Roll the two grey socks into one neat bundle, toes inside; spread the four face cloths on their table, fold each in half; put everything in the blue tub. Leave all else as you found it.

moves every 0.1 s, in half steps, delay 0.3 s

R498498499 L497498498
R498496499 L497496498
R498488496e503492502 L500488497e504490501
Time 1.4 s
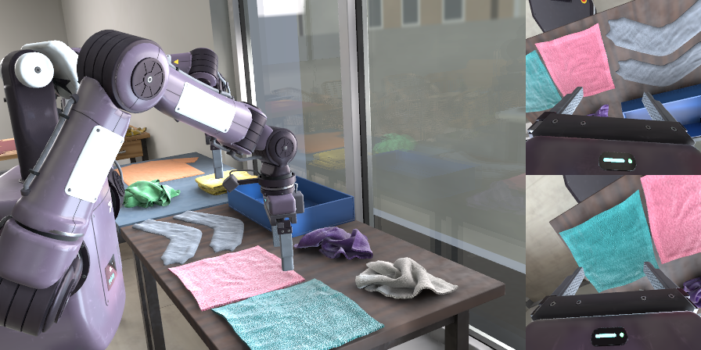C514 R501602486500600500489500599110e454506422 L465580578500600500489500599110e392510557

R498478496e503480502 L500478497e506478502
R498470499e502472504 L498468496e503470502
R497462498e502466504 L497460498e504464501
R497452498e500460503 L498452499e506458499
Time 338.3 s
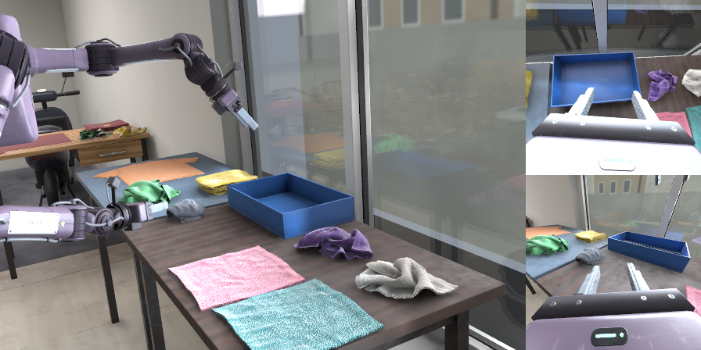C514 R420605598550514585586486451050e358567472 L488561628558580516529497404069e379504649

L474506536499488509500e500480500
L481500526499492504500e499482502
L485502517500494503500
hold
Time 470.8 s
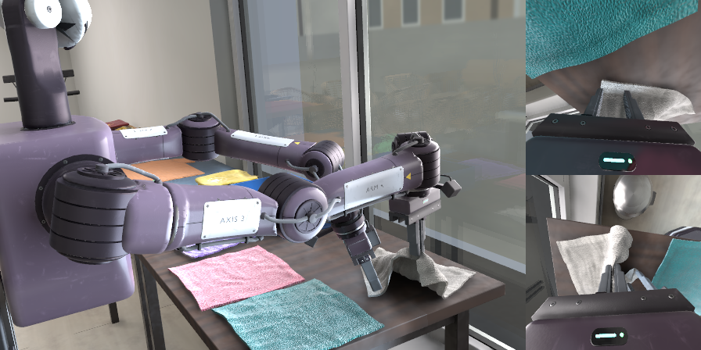C514 R570613502503600501423503436004e504563444 L550632509534594500503499600037e460549537

L498502496500500500490
L496502495
L496502495
L496502495500498500490
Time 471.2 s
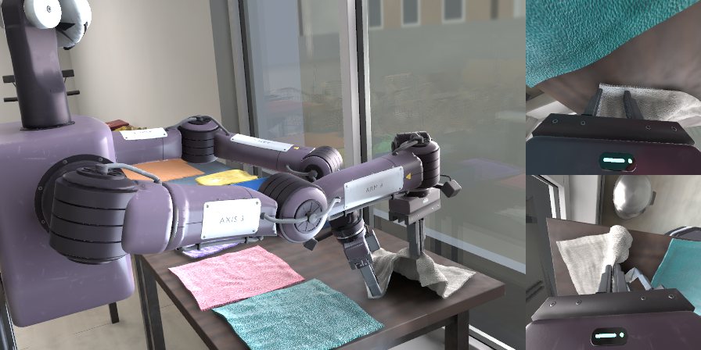C514 R570613502503600501423503436004e504563444 L550635509535594497509500600037e459551539

L496502495500498500490
L495502496500500500491
L495502496500500500491
L496502499500500500495
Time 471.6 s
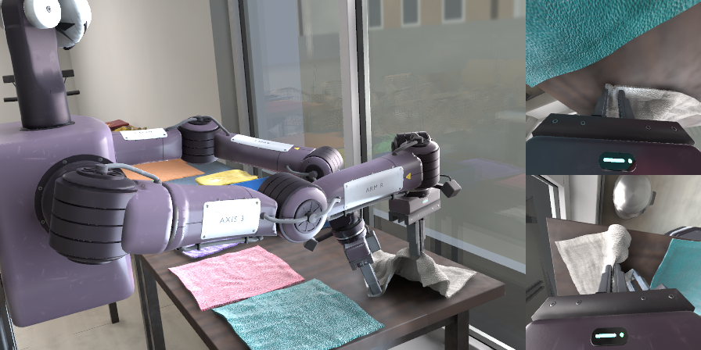C514 R570613502503600501423503436004e504563444 L550635508535594497509500600017e459551538

hold
hold
hold
hold
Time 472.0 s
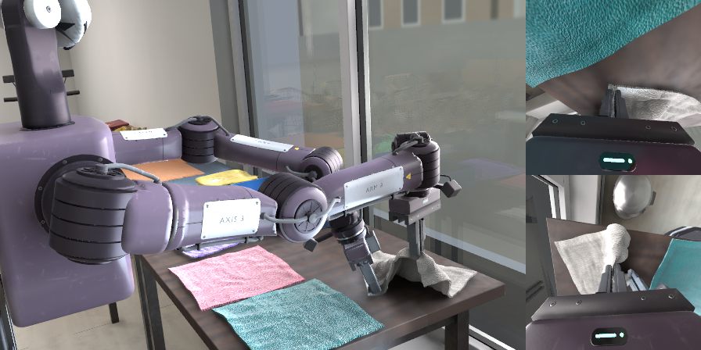C514 R570613502503600501423503436004e504563444 L550635508535594497509500600004e459551538

L492494511500506500500
L485486524500514500500
L485478531500516497500
L487474528498518496500
L488474526500518497500e485480524
L489474529500518497500
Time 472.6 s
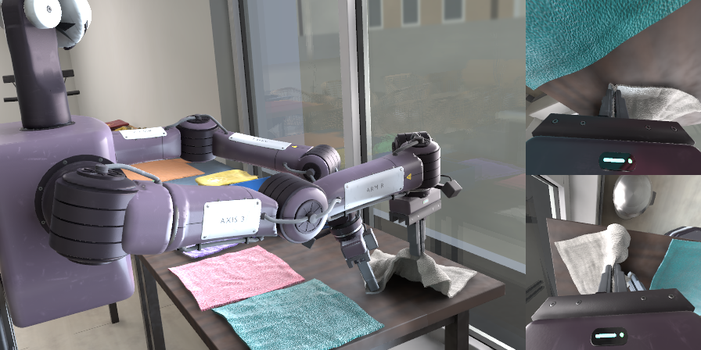C514 R570613502503600501423503436004e504563444 L549634510535594495514500599003e458550541

L492470529500518497500
L493468530498518499500
L495468531498518499500
L498466533500518497500
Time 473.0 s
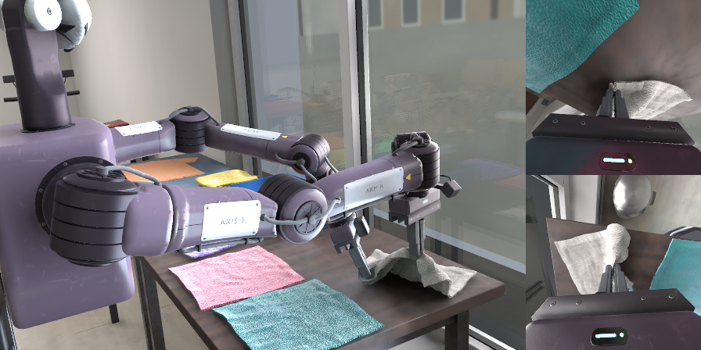C514 R570613502503600501423503436004e504564445 L547628517536593490528500596003e453546549

L500464534500516497500
L499464532500516497500
L499476519500510497500
hold
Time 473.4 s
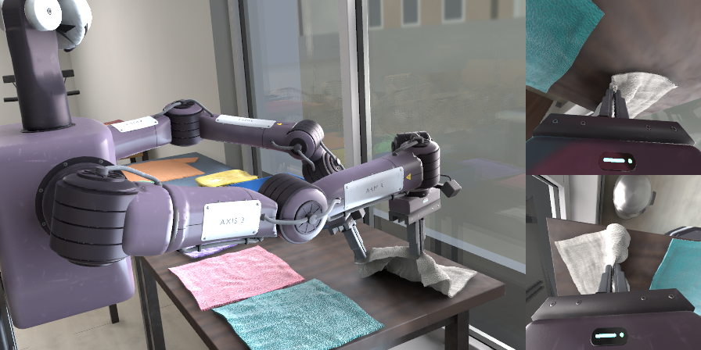C514 R570613502503600501423503436004e504564445 L546621524536592484540500591003e449542553

hold
hold
hold
hold
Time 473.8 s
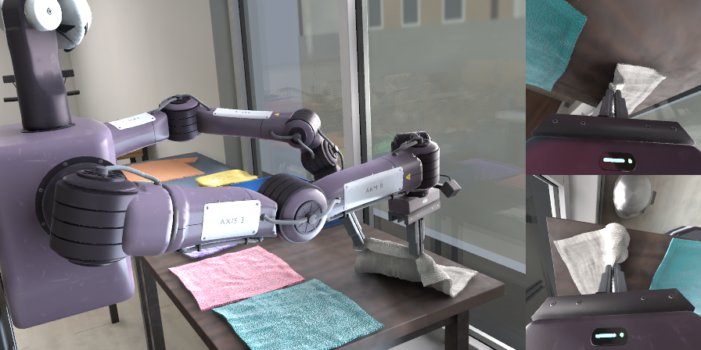C514 R570613502503600501424503436004e504564445 L546616528536591481547500588003e448540554

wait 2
R490500503502502501500 L496498512500508500500
R485502511502506504500 L495498524502516501500
R481502516502506504500 L496500529502518501500
R478502516502506504500 L496500529502518501500
R478504516502508504500 L494498528500516500500
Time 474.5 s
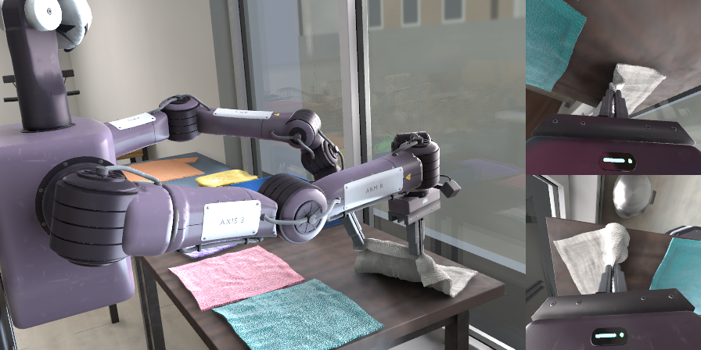C514 R570613503503600502423503436004e504564445 L546617529535591480549500587003e448540554

R478502516500508503500 L493498527500516500500
R478502516500508503500 L493500527502518501500
R477502518502508504500 L493498527502518501500
R478504516503508502500 L491500526502518501500
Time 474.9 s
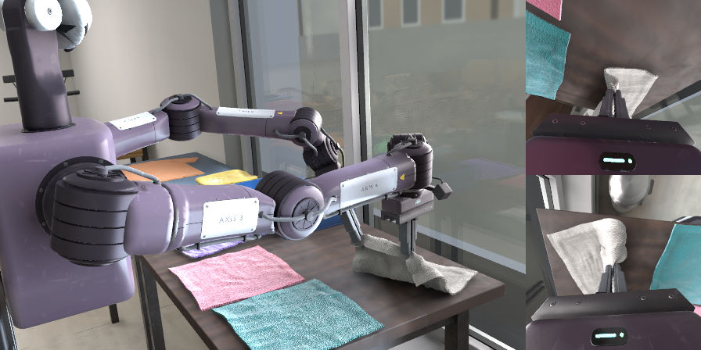C514 R567614507500600503420501440004e503563447 L546617535532592477559500581003e448540553

R477502518503508502500 L491500526502518501500
R475502517502508501500 L491500526502516501500
R474502518503508500500 L488502526502516501500
R474504518503508500500 L487502528502518501500
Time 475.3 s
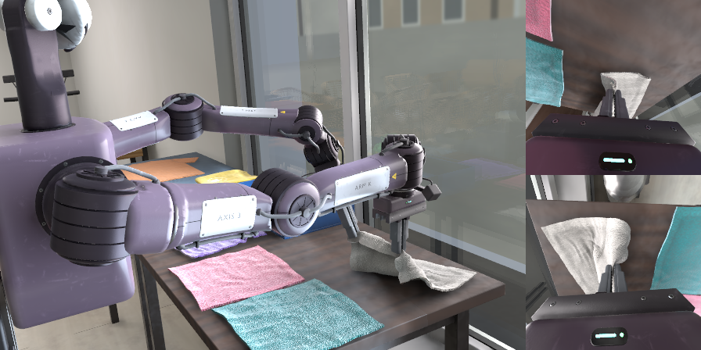C514 R563615512497600504416500445004e501563449 L545617542528592473570500571003e450539551

R474502518503508502500 L487502528500518500500
R474502518503508502500 L488502526500518500500
R477502518502508501500 L487502525502516501500e516506477
R484500508 L491498513e510504483
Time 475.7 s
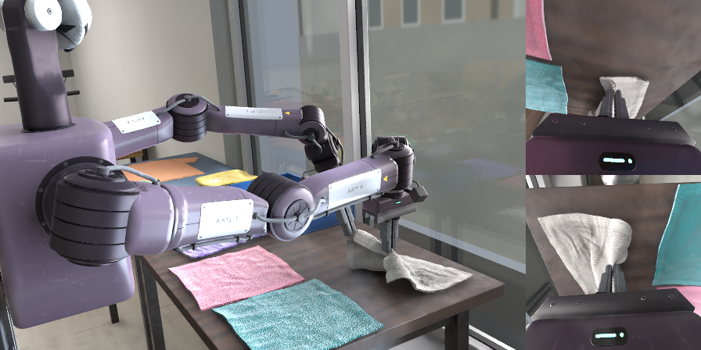C514 R558617517497600506413501450004e499565451 L544618549523593470579500562003e453539548

R491496499500502500500 Le508508489
L494500495
R495498494
hold
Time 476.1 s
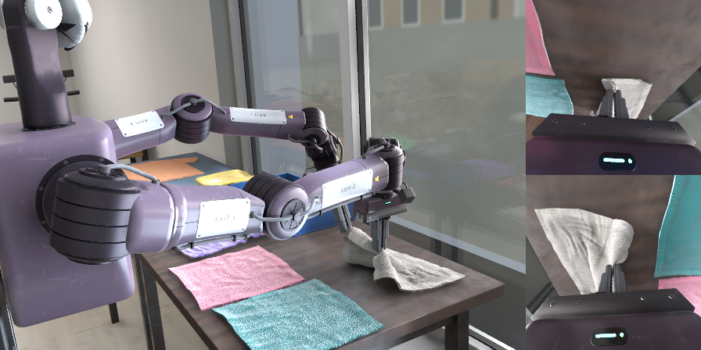C514 R555617522496600508411500454004e497565453 L542618555520593468585500553003e455539545

hold
hold
L494498495
L492498494
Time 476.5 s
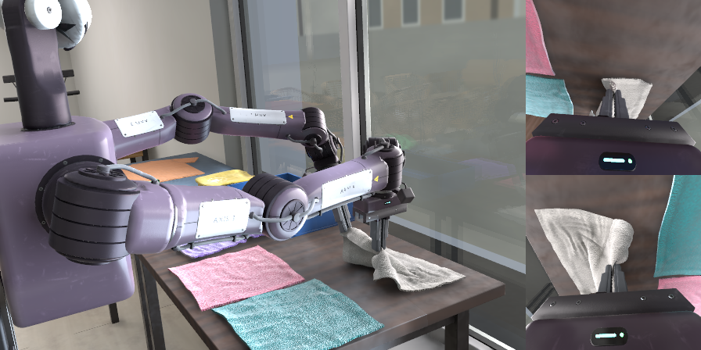C514 R555617522496600508411500454004e497565453 L542618554520593468585500553003e455540545

L492498494
R495496494
hold
R495498494
hold
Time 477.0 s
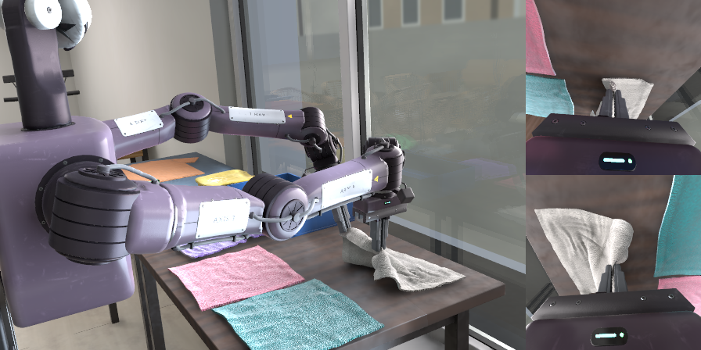C514 R554617522496600508411500454004e497565453 L542618554520593468585500553003e454539546

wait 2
B500504500
B500515500
B499529500
B499541500
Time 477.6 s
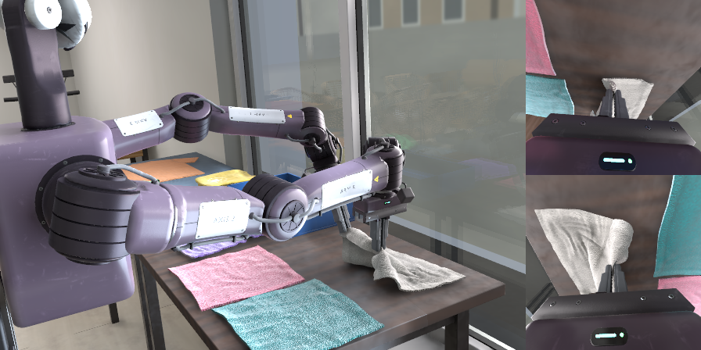C514 R554617522496600508411500454004e497566453 L542618554520593468585500553003e454539546

B500548500
B500549500
R497500493500502500500 B499542500
R498498489 L497498490501502498500 B499531500
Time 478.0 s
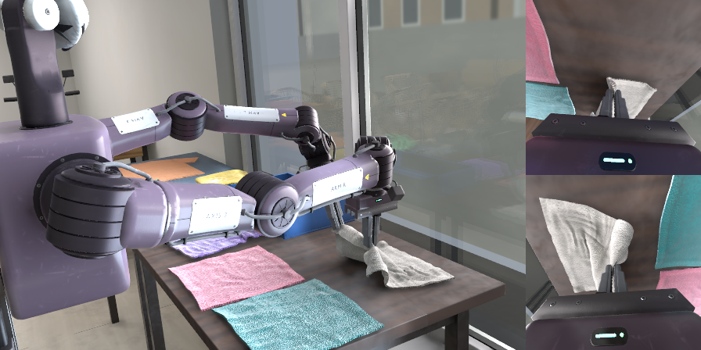C514 R550617531496600508411500455004e492566463 L537618563519593469585500553003e449539556

B500516500
hold
L500498490
hold
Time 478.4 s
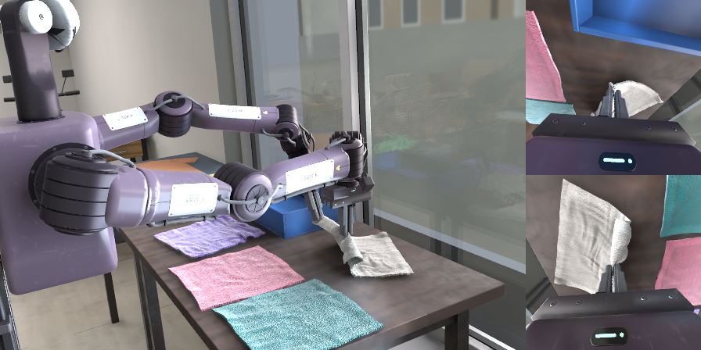C514 R540617549496600507411500455004e483566479 L527618582520592468585500553003e440539573

hold
hold
hold
hold
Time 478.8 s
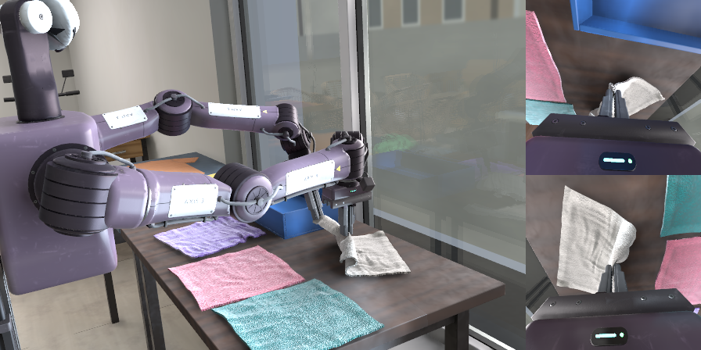C514 R541617548496600508411500455004e483566480 L528618580520593469585500552003e440539574

hold
hold
hold
hold
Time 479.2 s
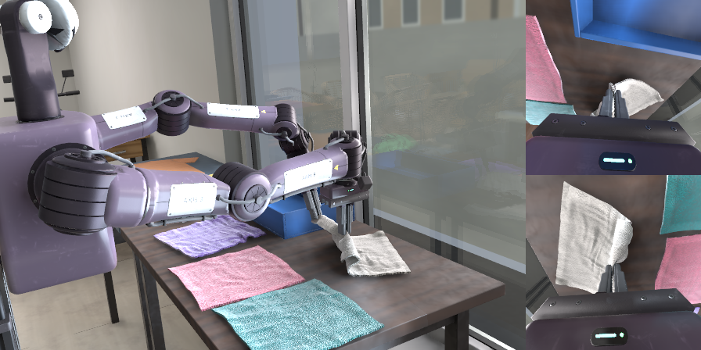C514 R540617549496600507411500455004e483566480 L527618582520593468585500553003e439539574

Re499502502
Re490518503
Re486526505
R496498495e486522505 L495498496
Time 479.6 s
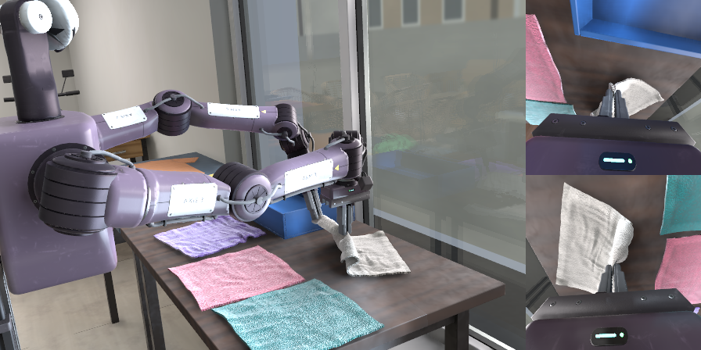C514 R540617549496600508411500455004e483566480 L527618581520593468585500553003e439539574

Re489516505
Re492508504
hold
Re496498505
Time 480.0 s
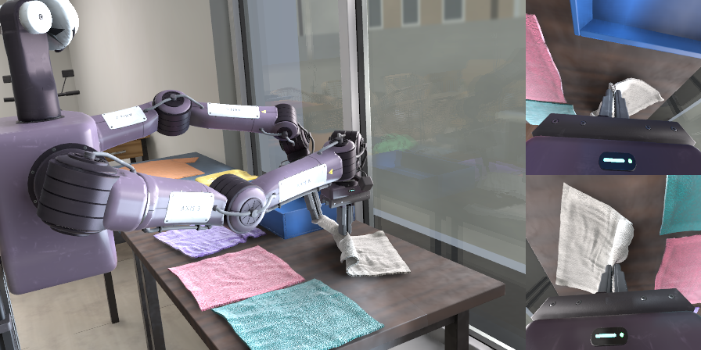C514 R540617549496600508411500455004e480572481 L527618581520593468585500553003e439539574

hold
R495498489 L495498489
R493498473 L493498473
R491500459 L488500459
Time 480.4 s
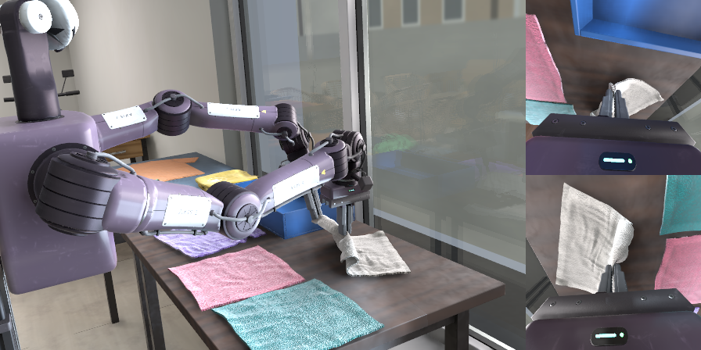C514 R540617549496600508411500455004e477575482 L527618581520593468585500553003e439539574

R490500453 L486500455
R490500456 L487500456
R489502460 L487502461
R487502463 L485504462
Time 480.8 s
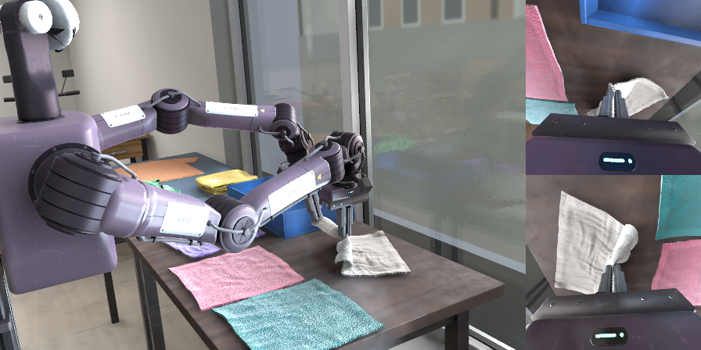C514 R539617544496600508411500455004e475582480 L526618577520593468585499553003e437537576

R487502466e494526481 L483504465
R486504468 L482504467500502500500
R482508467497500498500 L482506467502506501500
R479510468494502495500 L477510466503508502500
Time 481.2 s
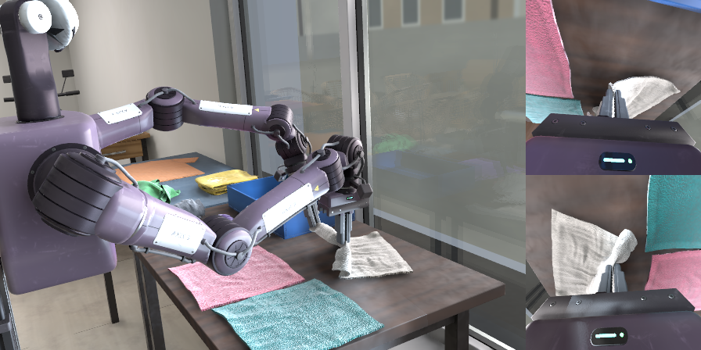C514 R537618536496600508411500455004e472591476 L524619568520593468585499553003e434537580

R480514466492502497500 L477514466503508502500
R481516471492500497500 L478516472502508501500
R485518479492500497500 L481518479502508501500
R488520489494500498500 L487518488502506501500
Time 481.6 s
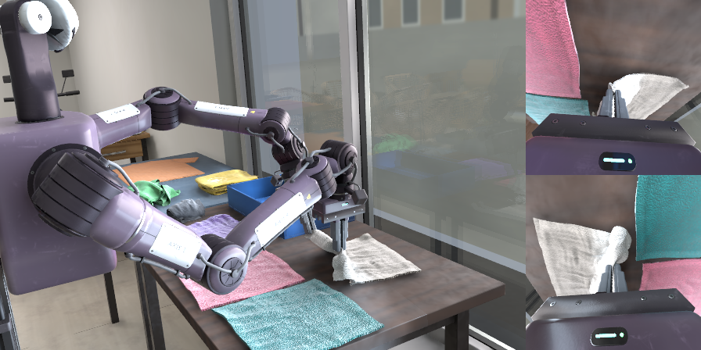C514 R533620529498600506411501455004e469598471 L520621561518593469587500550003e432537582

R493518500 L491518499502504501500
R496518509 L493516510
R495520521 L491514519
R494518525 L488514523
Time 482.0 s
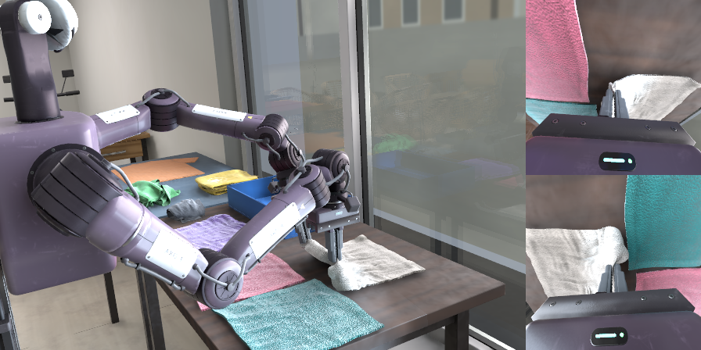C514 R531623525500600501411500455004e467602468 L517624557516594469589500546003e432538583

R494516525 L486514522
R492514524 L488514521
R493514520 L489512519
R494512518 L490510517
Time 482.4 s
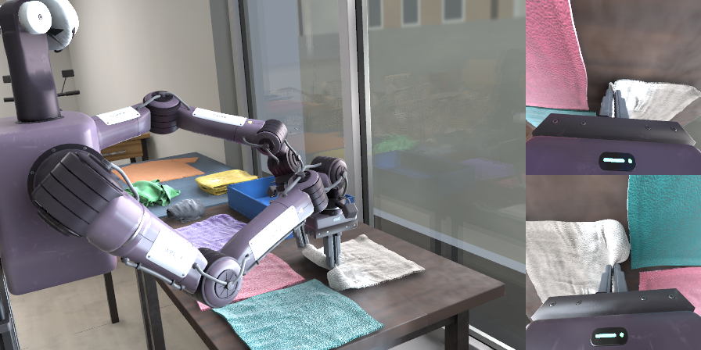C514 R530628529500600500411500455004e467601469 L515629560515594469589500545003e431540584

R494510518 L491508516
R494510518 L491508516
R495510516 L493506517
R496506512 L493504513
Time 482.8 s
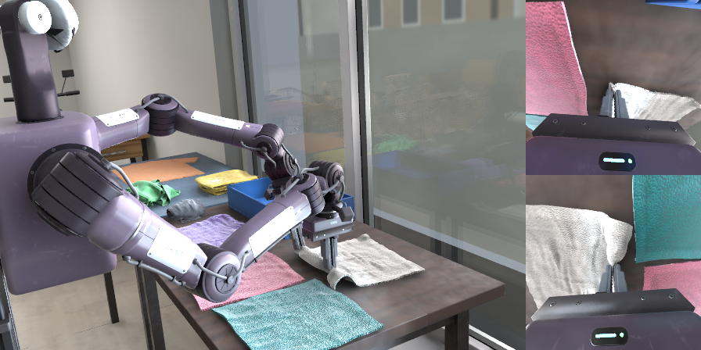C514 R528632534500600500411500455004e467600471 L513632565515594469589500545003e429541586

R496502505
hold
hold
L498498499
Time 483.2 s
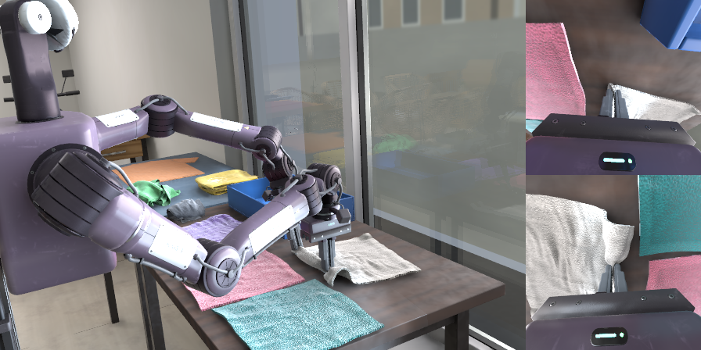C514 R528634538500600500411500455004e467598473 L512633569515594469589500545003e429542587

hold
hold
R501500498 L500498497
R503500500 L501498498
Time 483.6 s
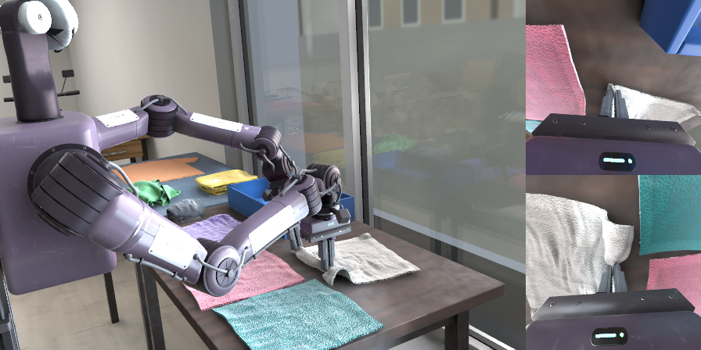C514 R528634538500600500411500455004e467598473 L512634569515594469589500545003e428542587

R503500500 L501498498
hold
hold
R500498497500500500510
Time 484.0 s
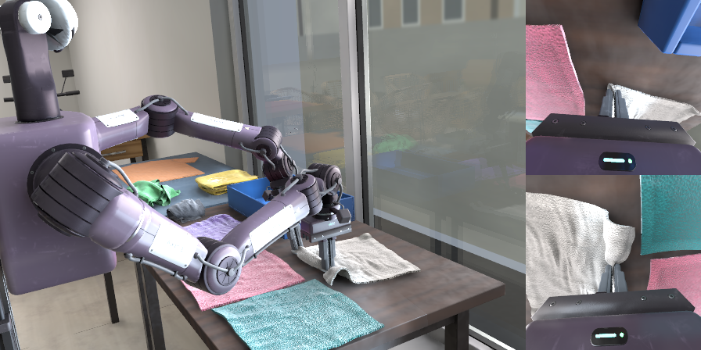C514 R528634539500600500411500455004e467598473 L512633570515594469589500545003e429542587

R500498497500500500508
hold
hold
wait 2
R498498496501500498512
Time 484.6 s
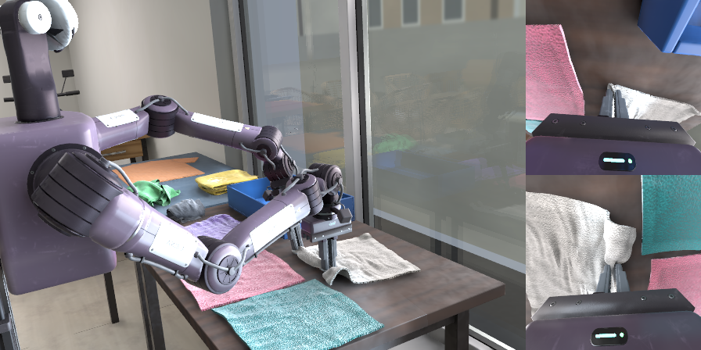C514 R528634539500600500411500455009e467598473 L512633569515594469589500545003e429542587

R498496496
R500494497
R500486497501500498500
R501474496504500495500
R504462495504500491500
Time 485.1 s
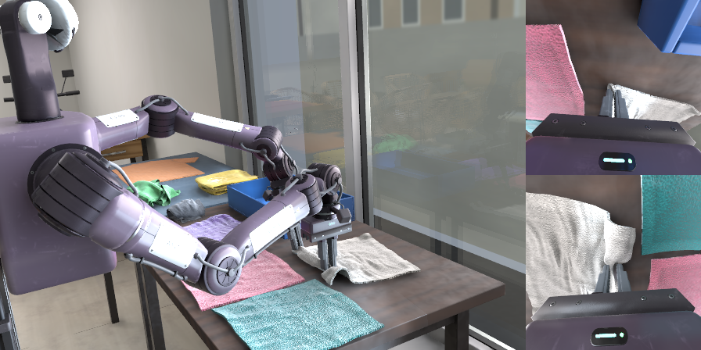C514 R528634539501600500411501455012e467598473 L512633569515594469589500545003e429542587

R506456495504500491500
R509460494503502492500
R512470494503502492500
R523484492505500489500
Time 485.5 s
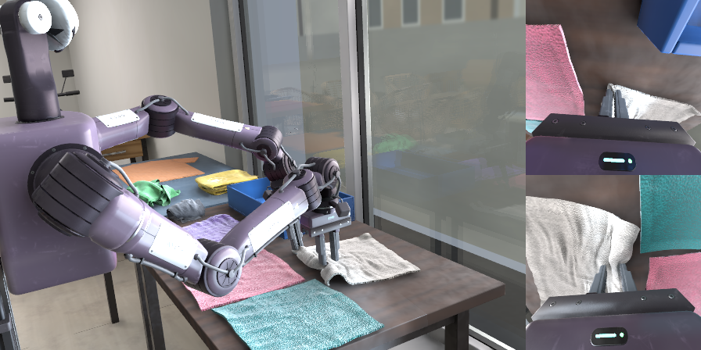C514 R529630538503600502411504455024e467599472 L512634570515594469589500545003e429542587

R536496494508498486500
R555500496509500484500
R571500495509500484500
R580502496509500484500
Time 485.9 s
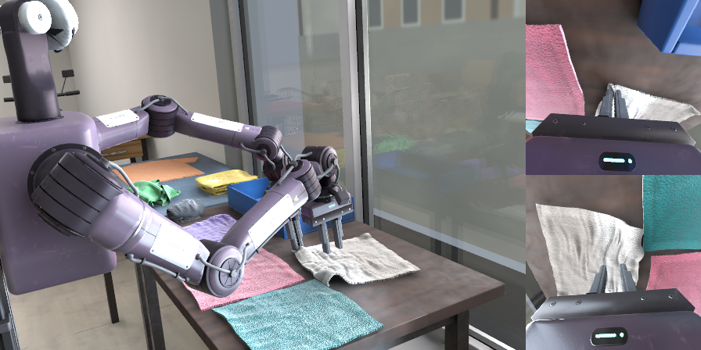C514 R532623538511599505411513456024e468599471 L512633570515594469589500545003e429542587

R582502496509500481500
R572502496509500481500
R561504495509500484500
R548514495508500486500
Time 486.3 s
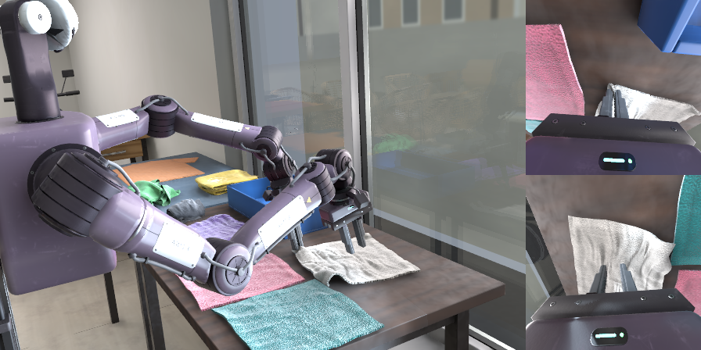C514 R545623537521597511413524456024e473596469 L512633569515594469589500545003e429542587

R535526496505500489500
R525534496504500491500
R518534496504500491500
R510528497
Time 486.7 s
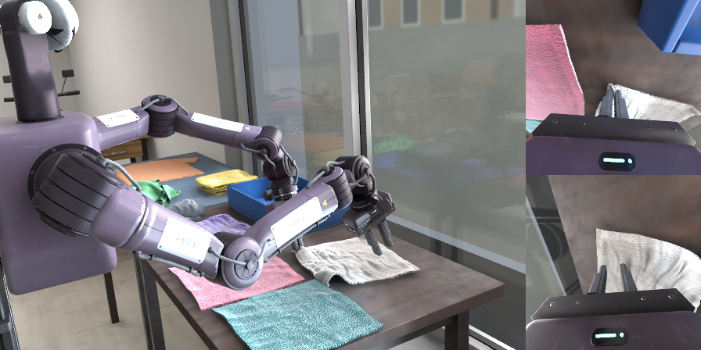C514 R562625537534592517417538458024e477594467 L512633569515594469589500545003e429542587

R506516499
R503504502502500497500
R504502505505500494500
R507502507505500494500
